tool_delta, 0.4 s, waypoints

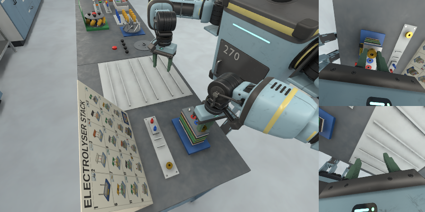R 37 435 626, 0 100 -1, -91 0 42, 65. L 199 482 307, 0 100 0, -95 0 -31, 26. Base. Camera 619, 4 76 64, 100 -6 0

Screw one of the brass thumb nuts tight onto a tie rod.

R500500500500500498500 L500501500500500547494 B500500500
